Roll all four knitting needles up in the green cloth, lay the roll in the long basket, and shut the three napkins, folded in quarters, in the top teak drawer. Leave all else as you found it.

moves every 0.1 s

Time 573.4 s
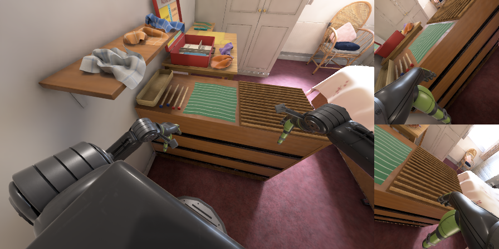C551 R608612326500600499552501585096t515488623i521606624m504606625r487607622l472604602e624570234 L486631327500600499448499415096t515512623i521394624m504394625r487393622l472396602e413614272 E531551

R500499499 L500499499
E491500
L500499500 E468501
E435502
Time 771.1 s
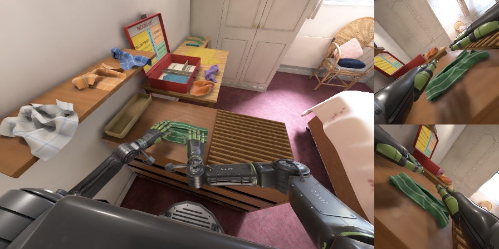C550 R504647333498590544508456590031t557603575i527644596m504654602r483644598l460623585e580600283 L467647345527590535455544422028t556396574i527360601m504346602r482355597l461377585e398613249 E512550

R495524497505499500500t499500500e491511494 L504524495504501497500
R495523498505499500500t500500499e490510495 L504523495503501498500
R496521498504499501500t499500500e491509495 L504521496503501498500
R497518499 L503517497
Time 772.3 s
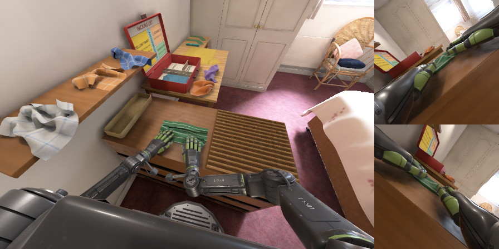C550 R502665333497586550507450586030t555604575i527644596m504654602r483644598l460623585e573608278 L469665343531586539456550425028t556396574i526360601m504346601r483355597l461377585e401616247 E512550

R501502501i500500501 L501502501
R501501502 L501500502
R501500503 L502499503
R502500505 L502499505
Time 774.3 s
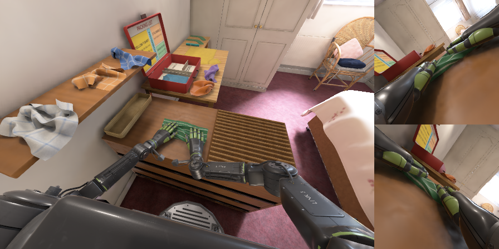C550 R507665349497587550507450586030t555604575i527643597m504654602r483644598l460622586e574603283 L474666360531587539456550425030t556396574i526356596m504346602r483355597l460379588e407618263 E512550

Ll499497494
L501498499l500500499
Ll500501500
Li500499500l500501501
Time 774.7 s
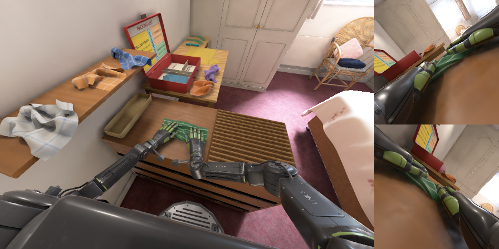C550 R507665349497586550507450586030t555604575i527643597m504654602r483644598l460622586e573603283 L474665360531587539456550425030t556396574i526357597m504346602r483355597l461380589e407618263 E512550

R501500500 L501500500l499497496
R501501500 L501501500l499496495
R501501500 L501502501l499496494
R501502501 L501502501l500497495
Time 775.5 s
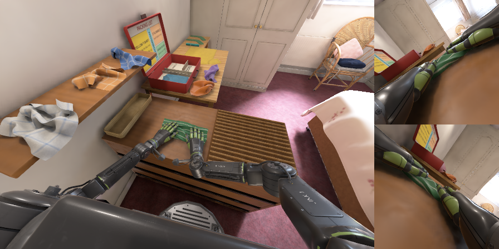C550 R507667351497586550507450586030t555604575i527643597m504654602r483644598l460622586e573604283 L475667361531587539456550425030t556396574i526356597m504346602r483355597l460377584e407618265 E512550

R502499505 L502499505l500500498
R503499506 L502498507l500501502
R503499507 L503498508
R503499507 L503499508
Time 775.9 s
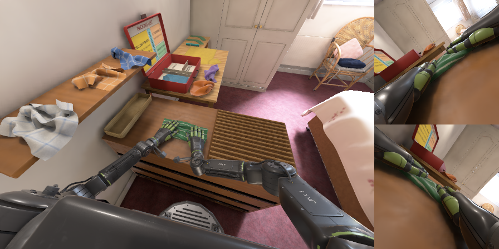C550 R508667354497586550507450586030t555604574i527643597m504654602r483644598l460622586e573603283 L475667364531587539456550425030t556396574i526356597m504346602r483355597l460377585e408617268 E512550

R504499508 L503498508l500500501
R504498509 L503498508l500499500
R503498508t500501500 L504499508
R503499508e497496504 L504499508
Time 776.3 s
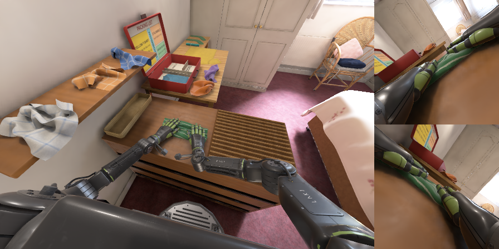C550 R509667357497587550507450586030t556604575i527643597m504654602r483644598l460622586e572602284 L477667368531587539456550425030t556396574i526356597m504346602r483355597l460377585e410617272 E512550

R503499507 L503499507l500499498
R503499506t501500500 L502499506
R502499505t500499500 L502499505
R502499504t501500500 L502499503t499499500l500499499
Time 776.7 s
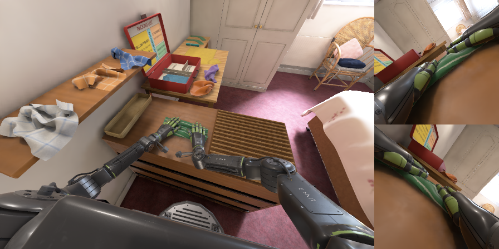C550 R510667361497587550507450586031t558603574i527643597m504654602r483644598l460622586e571601285 L478667371531587539456550425030t556396574i526356597m504346602r483355597l460378586e411616275 E512550

R502499502t498501500 L502499502
hold
Rt499500500 Ll500499498
Lt500500501
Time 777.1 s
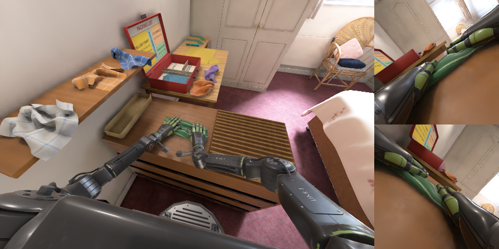C550 R511667361497587550507450586029t555604574i527643597m504654602r483644598l460622586e571601285 L478667372531587539456550425029t555396574i526356597m504346602r483355597l460377586e411616276 E512550

Rt499500500 Lt501501501
Lt499500501l500499499
L500500499
Lt499500500l499498498
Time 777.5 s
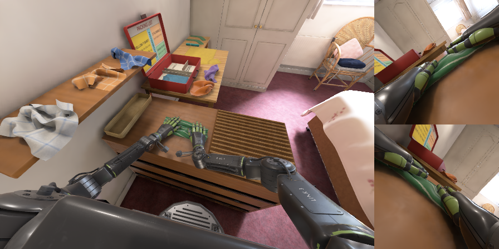C550 R511667361497587550507450586029t555604574i527643597m504654602r483644598l460622586e571601285 L478667372531587539456550425030t555396575i526356597m504346602r483355597l460377585e411616276 E512550

Rt501500500 Ll499498498
R501498502 L501498502t501500499
R502497505 L502497504
R503495506 L503495505l500501501
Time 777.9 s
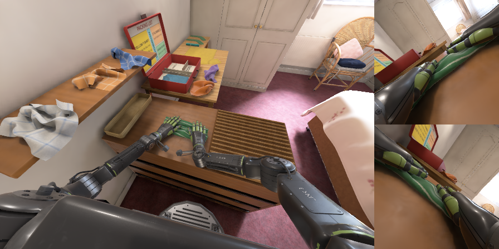C550 R511667362497587550507450586030t556604574i527643597m504654602r483644598l460622586e571601285 L478667373531587539456549425030t555396574i526356597m504346602r483355597l460376584e411616277 E512550

R502493504 L503493504
R501490500499500500500 L501489501500500500500
R500487496498500500500 L500486497498500501500
R499484493496500500500 L498483494497500502500
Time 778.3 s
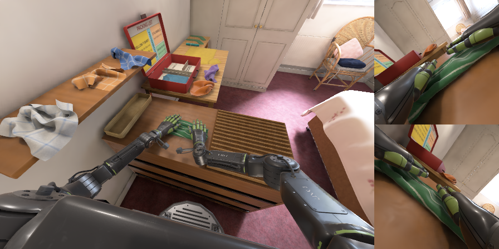C550 R511662362497588548507452588029t556604574i527643597m504654602r483644598l460622586e573599286 L478662373530588537455548424030t556396574i526356597m504346602r483355597l460377585e411616277 E512550

R499482492495500501500e509488507 L497482492496500503500
R499482491495500501500 L497483490495500503500
R497484489495500500500 L497484489495500503500
R497487487495500500500 L497487487496500503500
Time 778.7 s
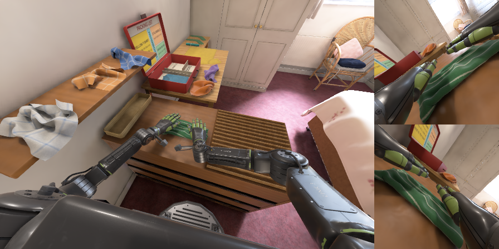C550 R510655358496591541507459591029t556604574i527643597m504654602r483644598l460622586e577594288 L476655369526591531454540421030t556396574i526356597m504346602r483355597l460377585e408615275 E512550

R497490485496500500500 L496490484497500502500
R495491481496500500500 L495491481496500502500
R494492478495500501500 L494491479496500502500
R494493476495500501500e502498500 L493492477496500502500
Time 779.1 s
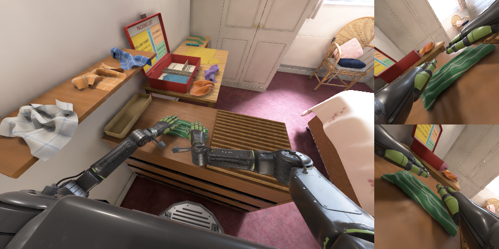C550 R508652349495594535508466594029t556604574i527643597m504654602r483644598l460622586e579594288 L474652360523594526453534419030t556396574i526356597m504346602r483355597l460377585e404614270 E512550

R493493476496500500500e501498501 L493493476496500502500
R493493476496500500500e500501500 L493494475497500502500
R493495476496500500500e499503499 L493494476497500502500
R494495477497500500500e499502499 L494494477497501502500
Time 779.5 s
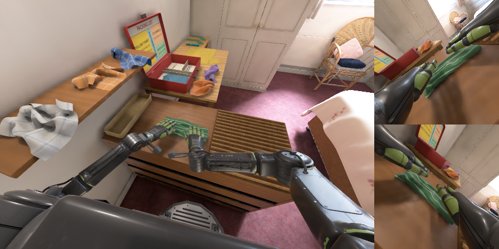C550 R505650338495595529507471595029t556604574i527643597m504654602r483644598l460622586e581595287 L470650348521595522452529417030t556396574i526356597m504346602r483355597l460377585e399612262 E512550

R494495479497500500500 L495495480497501502500
R495496483 L496496484
R497497488498500500500 L497497488499500501500
R499498493 L499498493499500501500
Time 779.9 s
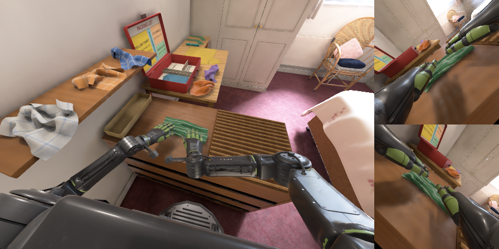C550 R503649331495596526507474596029t556604574i527643597m504654602r483644598l460622586e580596287 L469649342519596519452526417030t556396574i526356597m504346602r483355597l460377585e396610258 E512550

L500498497
hold
hold
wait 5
R501504501502500500500 L501504501501500499500
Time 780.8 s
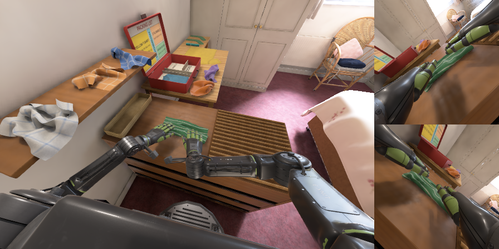C550 R503649331495596526507474596029t556604574i527643597m504654602r483644598l460622586e580596286 L469649342519596519451526417030t556396574i526356597m504346602r483355597l460377585e395610258 E512550

R502509503504500500500 L502509504503500498500
R502514505505500500500 L503513505504500498500
R502516506505500500500e496505497 L503515505505500497500
R502516506506500500500 L503517506506500497500
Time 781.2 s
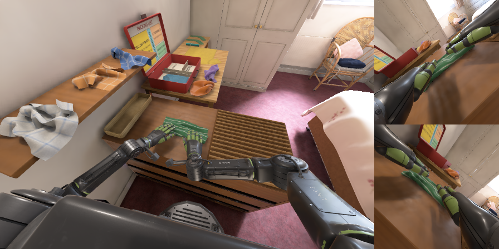C550 R503653335496595531508469595029t556604574i527643597m504654602r483644598l460622586e578598286 L469653346522595523451531418030t556396574i526356597m504346602r483355597l460377585e397611258 E512550

R502516506506500500500 L503517506506500497500
R502516506506500500500 L503515505505499497500
R503514506505500500500 L503512505504499498500
R502512504504500500500 L503511505504500498500
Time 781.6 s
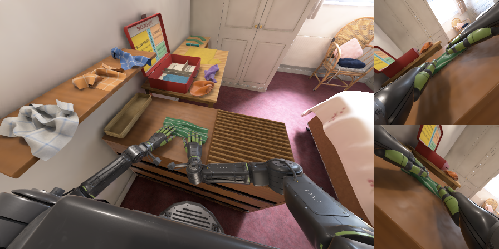C550 R504661338496592539507461592029t556604574i527643597m504654602r483644598l460622586e576601284 L470660349526592530454539421030t556396574i526356597m504346602r483355597l460377585e400614257 E512550

R502510504504500500500 L502510504504500498500
R501510503504500500500e495503499 L502509503503500498500
R501509503504500500500 L502508503503500498500
R502506504503500499500 L502505504503500499500
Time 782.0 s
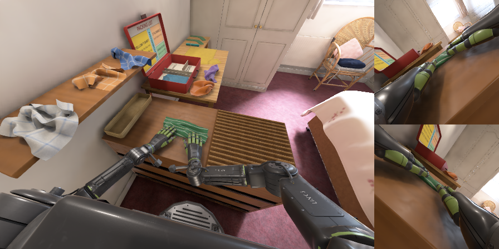C550 R504666340496589545507455589029t556604574i527643597m504654602r483645598l460622586e574603283 L471666351529589535455545423030t556396574i526356597m504346602r483355597l460377585e402616257 E512550

R502504504502500499500 L502503504502500499500
R502502504 L502502504
R502501505501500501500l500501500 L502501505l501500500
R503500506 L503500506501500500500
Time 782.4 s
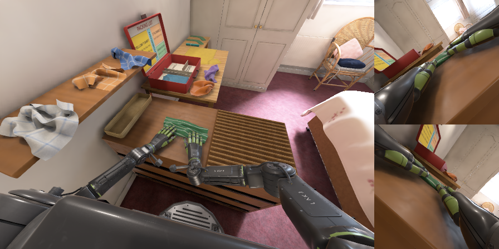C550 R505667343497588548507453588030t556604574i527643597m504654602r483645597l460623585e573604283 L472667353530588537455547424030t556396574i526356597m504346602r483355597l460377585e404616259 E512550

R504500507 L503499506
R504500508501500500500l500499500 L503499507l500501501
R503500508 L503500508
R503500508 L503500508
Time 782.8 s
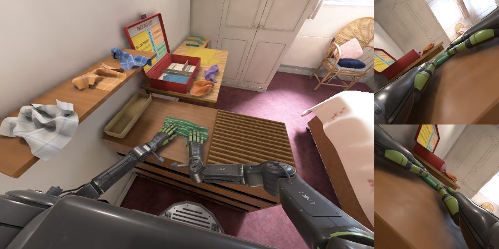C550 R506668346497587549507451587030t556604574i527643596m504654602r483645597l460623584e573603283 L473667357530588538455548424030t556396574i526356597m504346602r483355597l460377585e405617262 E512550

R503499509l500499501 L503499508501500500500
R503499509500500500500 L504499509
R504500509i500500501 L504499509
R504500509e499496504 L504499509500500499500
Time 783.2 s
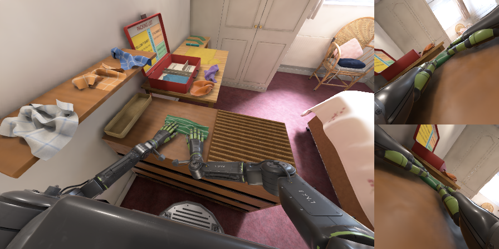C550 R507668350497587549507451587030t556604574i527644596m504654601r483645597l460623585e572603283 L474667361530587538455549425030t556396574i526356597m504346602r483355597l460377585e406617265 E512550

R504500509e499496505 L504499509
R503500509e498497503 L503499509
R503500509500500501500i500499500l500500501e498498502 L503499509
R504499509m501499501 L503500509
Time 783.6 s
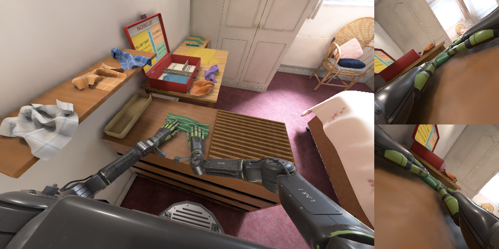C550 R508668354497587550507451587030t556604574i527644597m504654601r483645597l460623585e572601285 L476667365531587539456549425030t556396574i526356597m504346602r483355597l460377585e408616270 E512550

R504500509500500500500 L504499509
R504500509 L504499508l500500499
R503500508m500499502 L503499508501500500500
R503500507r499498502 L503500507
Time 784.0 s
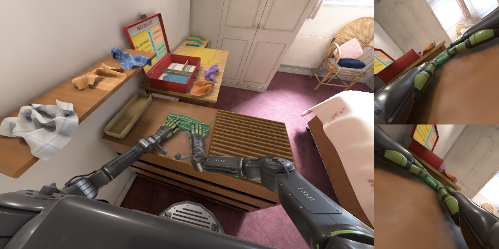C550 R510668358497586550507450586030t556604574i527643597m505655601r483646596l460623585e571601286 L477667369531587539456549425030t556396574i526356597m504346602r483355597l460378585e409616273 E512550

R503499507m500498502 L503499507l500500501
R503500507m500499501r499498503 L503499506
R503500506m500498501 L503499506
R502500505500500501500r500498503 L503499505
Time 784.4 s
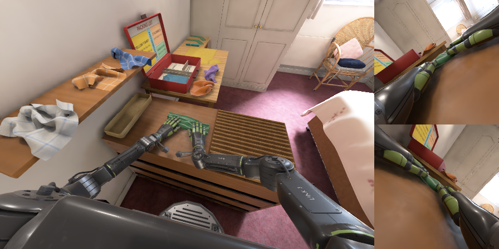C550 R511668361497586550507450586030t556604574i527643596m505654601r482646596l460623585e571600286 L478667372531586540456550425030t556396574i526356597m504346602r483355597l460377585e411616277 E512550

R502500504r500497503l500499500 L502499504
R501500503r500498502 L501499504r500501501
R501500503r500498502 L501500503
Rm500501500r500498502 L501500501r499501501
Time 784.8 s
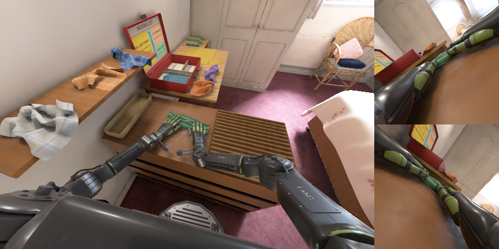C550 R511668364497586551507450586029t556604574i527643596m505652602r482645597l460623584e570600286 L478667374531586540456550425030t556396574i526356597m504346602r483355597l460377585e411615279 E512550

hold
Rr501498502l500499501 Lr499501502
hold
Rl500499502
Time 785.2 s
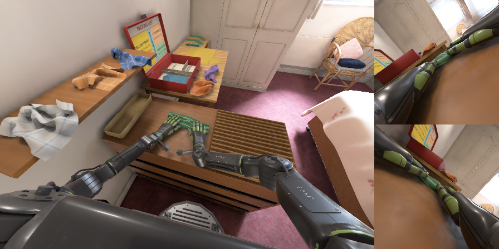C550 R511668364497586550507450586029t556604574i527643596m505653602r482645597l460623585e570600286 L478667374531586540456550425030t556396574i526356597m504346602r482354597l460377585e412615279 E512550

Ll500501501
Rl499499501
Lr500502503l500501501
R501499499 L501498500
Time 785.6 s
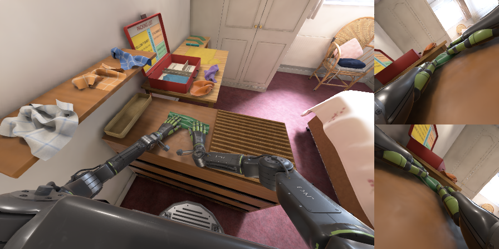C550 R511668364497586550507450586029t556604574i527643596m505653602r482645597l460623585e570600286 L478667374531586540456550426030t556396574i526356597m504346602r482354597l460377585e412615279 E512550

R501496500 L501495501r500503503
R501492501 L501492501
R501488502l500500501e504492505 L501489502r500502501l500500499
R502486503r500501499l500501500 L502486502r500502501l500499499
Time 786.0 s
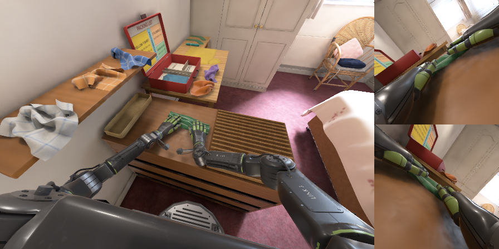C550 R511665364497586550507450586029t556604574i527643596m505653602r483643599l459622586e571598287 L479665375531587539456550425030t556396574i526356597m504346602r482359603l460378586e411615279 E512550

R502484502499500500500 L502483503499500500500r500497495
R502481501498501501500l501500500 L502481502498499500500r500495493
R502478501496502501500r500501499l500501498 L502478502496498501500
R503477501495502502500l500501498 L502477502495498502500
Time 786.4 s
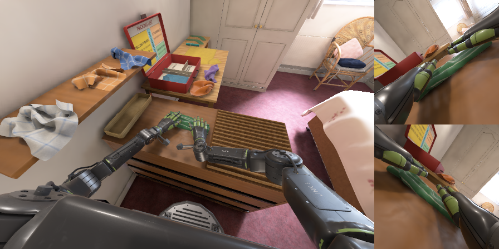C550 R512658365497588547509453588029t556604574i527643596m505653602r483644598l460623585e575595289 L479658376530588537457547423030t556396574i526356597m504346602r483358602l460377585e410614279 E512550

R504475502494502502500l500500499e510483508 L502474503494498502500
R504474501493503502500l500499501e509481509 L502474503493497502500
R504474501492503503500e508482508 L502474503492497502500
R504475501492503503500e507483506 L502475502492497502500
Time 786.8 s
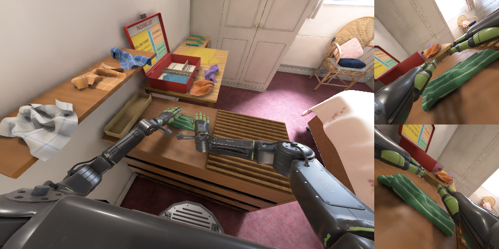C550 R514649364495592539512461591029t556604574i527643596m505653602r482645597l460623585e580588291 L480649375526592530459539417030t556396574i526356597m504346602r483358601l460377585e411613281 E512550

R504476501493503502500e505484506 L501476502493497502500
R503480500494502502500 L501480502494498502500
R503484500495502502500 L501484501495498502500
R503487500496502501500 L501487501496499502500
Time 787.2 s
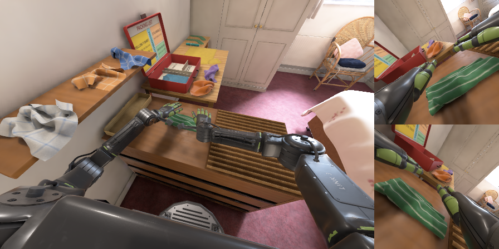C550 R515639366493595529519473594029t556604574i527643596m505653602r482645597l460623585e581581294 L479639378522595520461527412030t556396574i526356597m504346602r483358601l460377585e411609289 E512550

R501493499
L501497499
R500499499
hold
Li500501501
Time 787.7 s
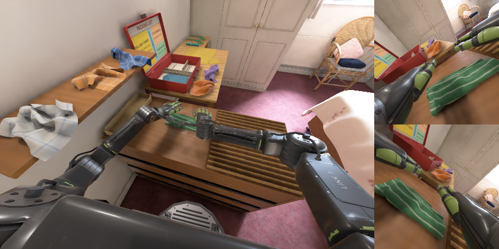C550 R515638366493596527519474595029t556604574i527643596m505653602r482645597l460623585e581580294 L480637378521596518461526412030t556396574i526356597m504346602r483358601l460377585e411608290 E512550

Lt512510506i498506507m500509509r499500500
Lt523536523i494517516m499549524r501527516l501510509
Lt511565540i491527521m500593506r504576512l506545520
Lt474585544i492526517m502592464r507594473l515576498
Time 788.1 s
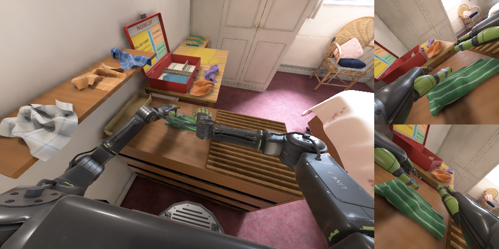C550 R515638366493596527519474595029t556604574i527643596m505653602r482645597l460623585e581580294 L480637378521596518461526412027t577431597i520373613m503404625r484396620l462395598e411608290 E512550

Lt444579527i495521511m503553449r506564446l516566467
Lt451546510m502514467l504535458
Lt474525498m500501491l506507478
Lt490511497m500500498l503499493
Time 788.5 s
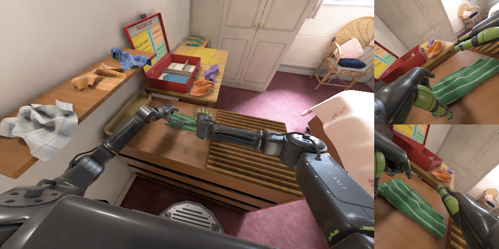C550 R515638366493596527519474595029t556604574i527643596m505653602r482645597l460623585e581580294 L480637378521596518461526412068t521509624i515394624m506456575r490460567l477462563e411608290 E512550

Ri500500501 Lt494506498l502499497
Rt512490506i497495507m499492507r500498503
Rt523464523i493483517m499447524r501474518l501491508
Rt511435539i490470522m500405503r504422517l507455519 Lt499500500
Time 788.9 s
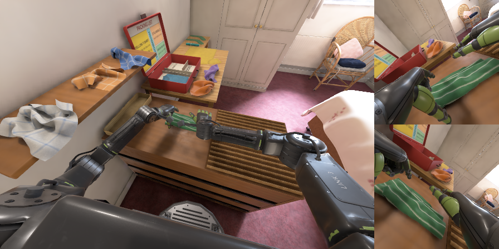C550 R515638366493596527519474595027t574582589i521632609m504616624r483626613l461615592e581580294 L480637378521596518461526412072t516512623i515394624m506456575r490460566l478461560e411608290 E512550

Rt474415543i492471518m502411466r507403478l516424498
Rt445421527i496480510m503450451r506432449l516434468
Rt450449508r503477455l504465459
Rt474474498l506493478
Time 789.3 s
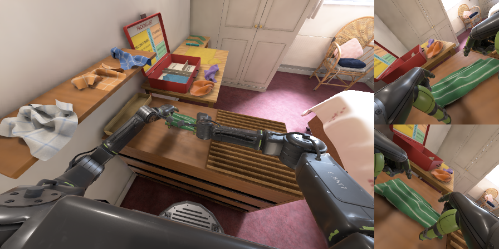C550 R515638366493596527519474595066t523494625i515606623m506543577r490540569l476539565e581580294 L480637378521596518461526412072t515512623i515394624m506456575r490460566l478461560e411608290 E512550

Rt489490497m500500496l503501493
Rt494497499l502501496
hold
Rt498500500l501500499
hold
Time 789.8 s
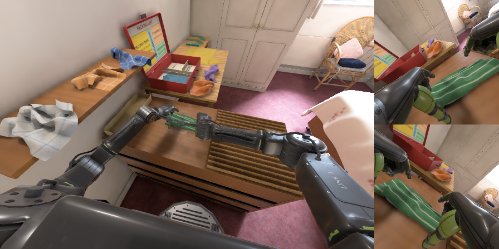C550 R515638366493596527519474595072t515488623i515606624m506544574r490540566l478539560e581580294 L480637378521596518461526412072t515512623i515394624m506456575r490460566l478461560e411608290 E512550

R501499499t500502501i500498501 L501499500500499500500t500499500i500501500
R502501501499500501500 L501502501499499500500t500493502i500507502m500500499r500500499l500500499
R502504503498501501500t500503501i500497501 L501504502498499500500t500497501i500503501
R502506504497502501500 L502506503497499501500
